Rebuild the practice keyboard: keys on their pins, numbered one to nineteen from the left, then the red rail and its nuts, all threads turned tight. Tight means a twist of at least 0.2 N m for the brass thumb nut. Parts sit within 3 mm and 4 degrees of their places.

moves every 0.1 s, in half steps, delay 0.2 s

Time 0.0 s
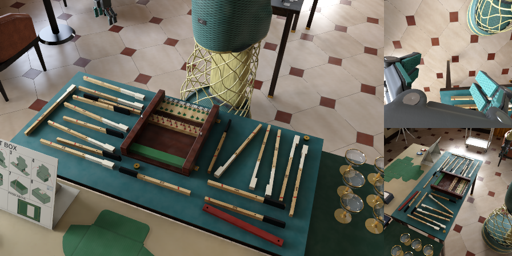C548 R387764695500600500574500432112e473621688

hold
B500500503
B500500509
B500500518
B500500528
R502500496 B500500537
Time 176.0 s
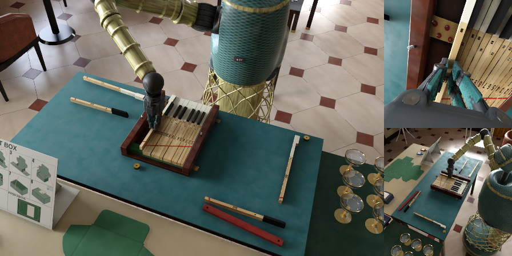C548 R465794524498600494593499464012e406684616

R500514500500502500507
Re498508500
R502500500
R502496500500500500507
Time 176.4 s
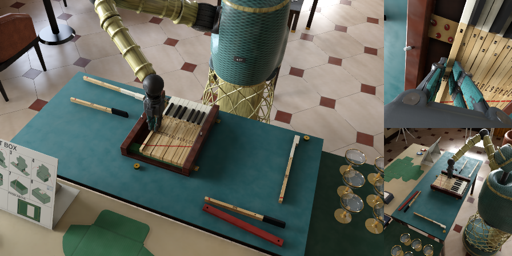C548 R465797524498600495593499463019e406685615

R502476500
R498456504500502500500
R475452518500516500500e489498549
R446462534500532498500e477516577
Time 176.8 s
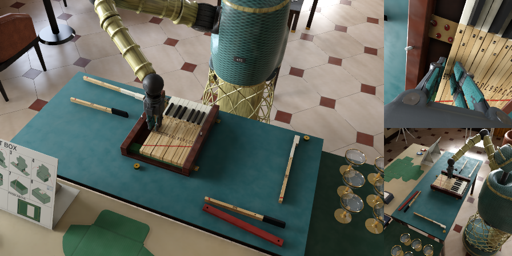C548 R465795524499600495593499463025e406685616

R418480551502546496500e469532600
R406494558502552498500e471546604
R404500560502556498500e472558610
R402498561502558498500e476568611
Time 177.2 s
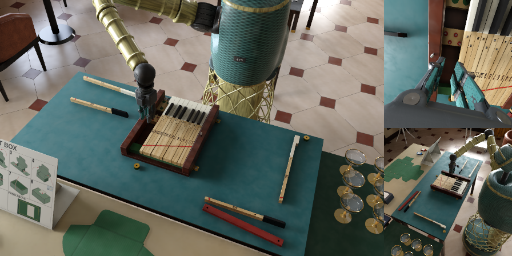C548 R452787532499600495580498440026e399690638

R401500563502558498500e483576607
R402502561502558500500e487588601
R402500561504558500500e491604598
R402500561504558500500
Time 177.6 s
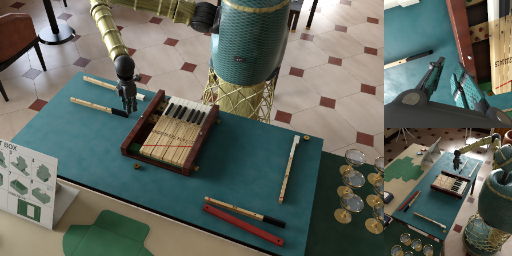C548 R433787543500600496552497415026e396703656

R404502562504558500500
R404502560504558500500
R406504558504556500500e514592553
R410510556504552502500
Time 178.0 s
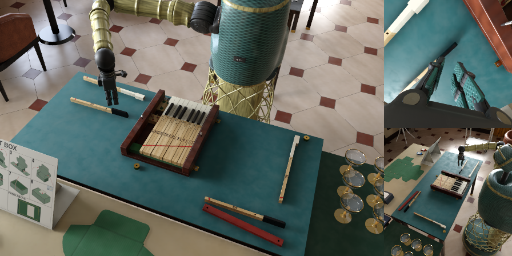C548 R409787558501600498506498400026e396736680

R416528554504550502500
R439546540504536502500
R469554518504518502500
R492552503502506502500
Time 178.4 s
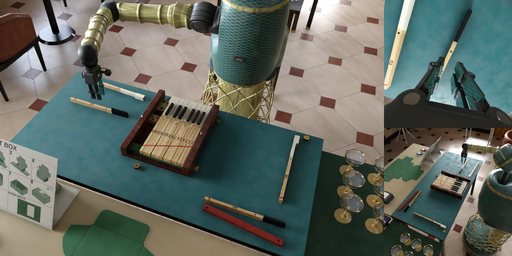C548 R392790568501600499473499404026e398747687

R502530500
hold
hold
hold
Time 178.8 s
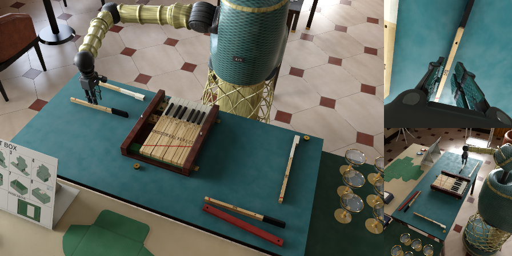C548 R387800571501600500465500406026e399750689

hold
hold
R504500498
hold
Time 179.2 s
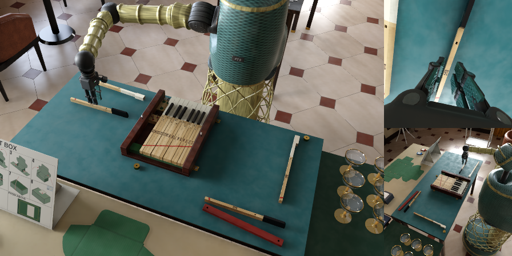C548 R387800571500600500465500406026e399749689

hold
hold
hold
hold
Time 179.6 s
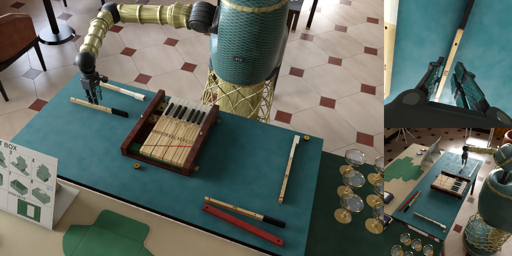C548 R388800570500600500465500406026e399749689

R486522503500502500500
R476540506500504500500
R479546507500504500500
R494538502
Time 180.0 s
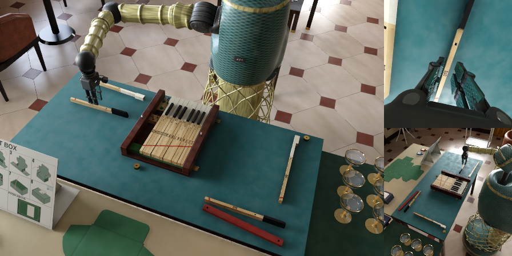C548 R387801570500600500465500406026e399750689

R502520500
R504504500
hold
R506496498500500502474
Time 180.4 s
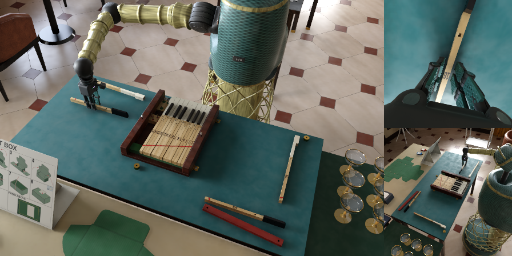C548 R383810571501600500463500407026e400750690

hold
R506498498500500500500
hold
hold
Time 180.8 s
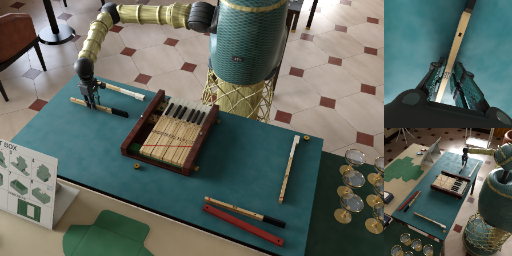C548 R384810571500600500463500407014e400750690

hold
R500500500
hold
hold
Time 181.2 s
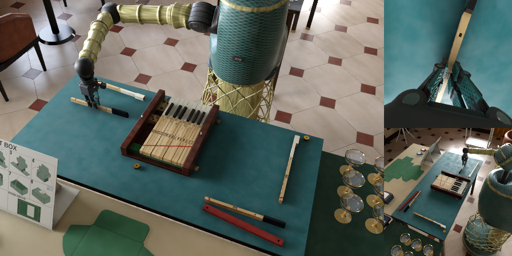C548 R384810571500600500463500407012e400750690

hold
hold
R498502502
R494504504
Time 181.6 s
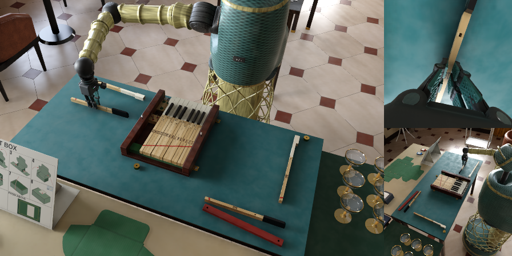C548 R384810571500600500463500407012e400750690

hold
hold
hold
R502476498
